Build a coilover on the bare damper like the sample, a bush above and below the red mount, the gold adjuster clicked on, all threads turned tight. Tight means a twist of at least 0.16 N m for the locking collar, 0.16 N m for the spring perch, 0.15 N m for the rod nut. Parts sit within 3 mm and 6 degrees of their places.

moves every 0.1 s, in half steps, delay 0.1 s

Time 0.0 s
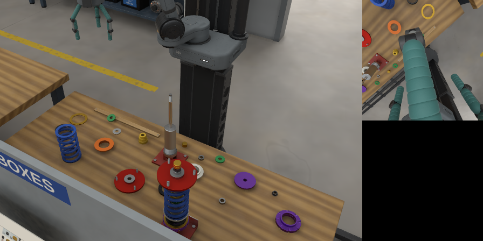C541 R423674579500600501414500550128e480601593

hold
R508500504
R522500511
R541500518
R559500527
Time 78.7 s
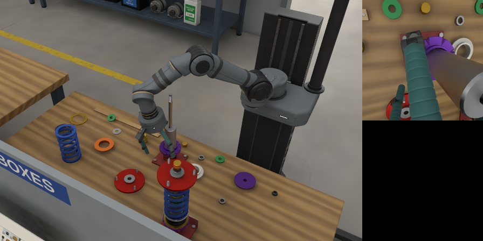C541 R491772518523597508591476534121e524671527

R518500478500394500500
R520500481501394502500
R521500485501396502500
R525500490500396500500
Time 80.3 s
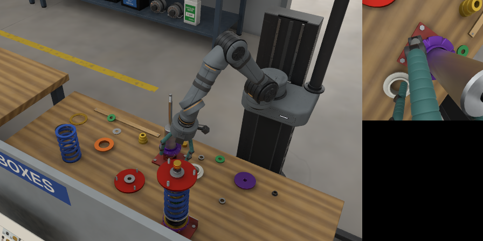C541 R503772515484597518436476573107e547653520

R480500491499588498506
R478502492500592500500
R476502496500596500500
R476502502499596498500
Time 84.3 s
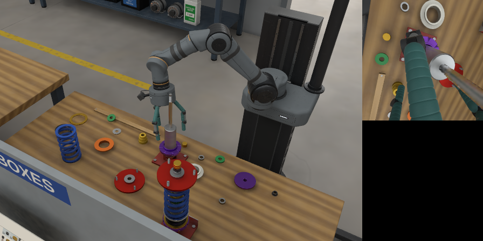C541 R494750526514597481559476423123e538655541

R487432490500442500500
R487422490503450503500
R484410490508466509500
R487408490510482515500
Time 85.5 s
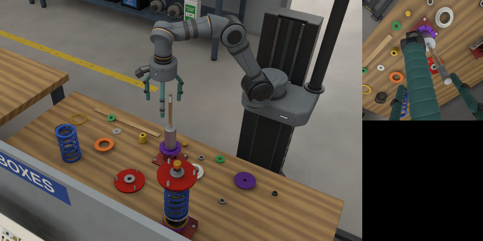C541 R491719525500600500586500450123e549646538

B500497500
R500500500 B500490500
B500480500
B500469499
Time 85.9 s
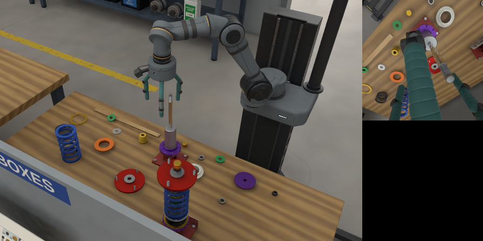C541 R488718527499600500586500450123e546646539

B499459499
B499450499
B500443500
B500438499
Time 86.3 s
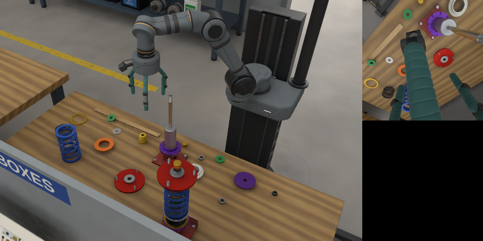C541 R470718537500600500586500450123e528646550

B500434499
B500433499
B499433499
B499434499
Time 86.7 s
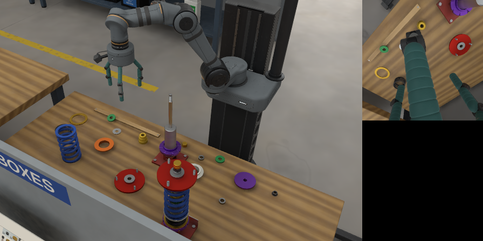C541 R444718552500600500586500449123e503646565

B500437499
B500443499
B500449499
B500458500
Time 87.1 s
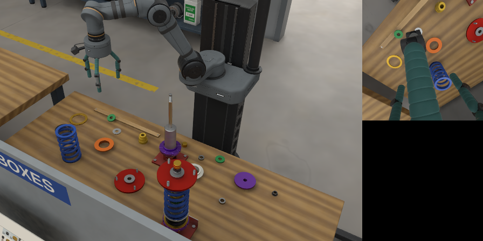C541 R422719565500600499586500449123e480646578

B500467500
B500477500
B500488500
hold
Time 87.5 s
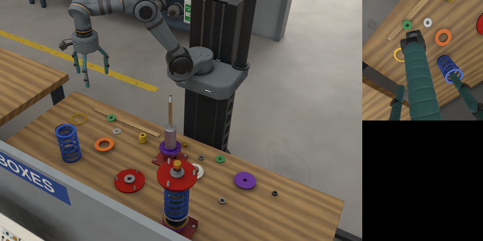C541 R413719571500600499586500449123e471646583

hold
hold
hold
hold
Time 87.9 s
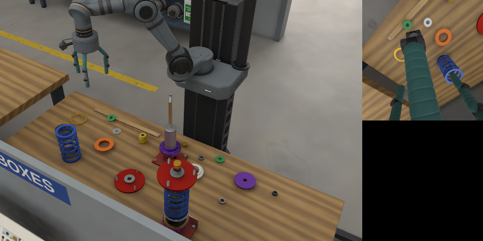C541 R413718571500600500586500449123e471646583

R491516505500496500500
R479536509500492500500
R463558518500488500500
R451572522500484500500
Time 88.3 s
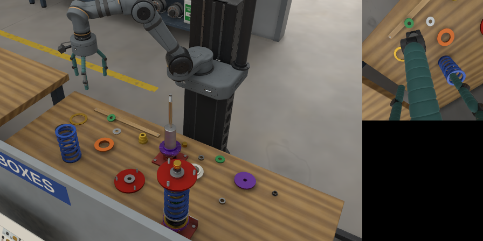C541 R409726573500600500589500454123e467648583

R448582525500482500500
R446586526500480503500
R446584526500480503500
R445584528500480503500
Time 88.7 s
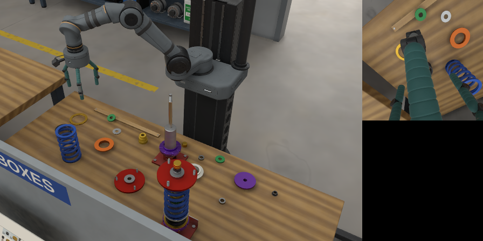C541 R398744578501600500594499467123e455657585

R442584525500480503500
R444586526500482503500
R445584525500482503500
R450580524500482503500
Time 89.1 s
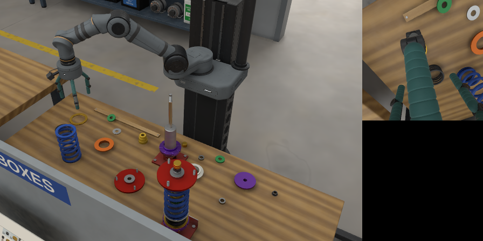C541 R387762584501600500598499481123e442669588

R457566520500484503500
R467548514500488503500
R481526508
hold
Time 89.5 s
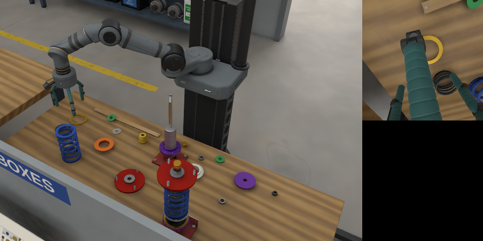C541 R380773587501600500599499490123e434678591

hold
hold
hold
hold
hold
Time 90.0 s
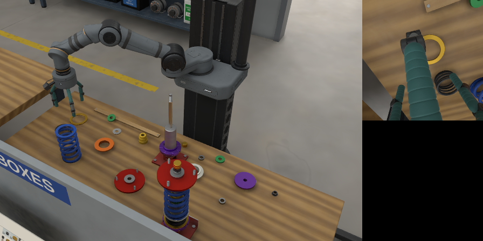C541 R380773587500600500599500489123e435677591

R502500499
hold
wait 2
R497518497500492500500
R498536494500482500500
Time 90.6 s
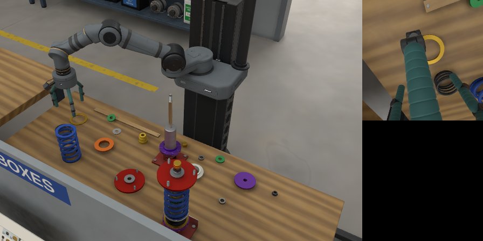C541 R380773587500600500599500490123e434678591

R496550493500478500500
R494554492500478500475
R495552494500484500500
R497544497
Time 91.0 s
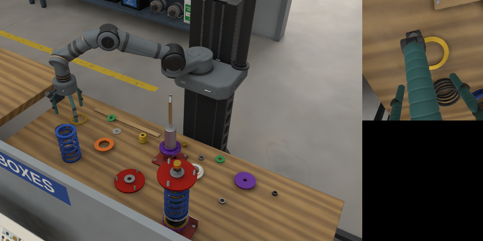C541 R379784585501600500600499506121e431685590

R500524497
R502506499
hold
hold
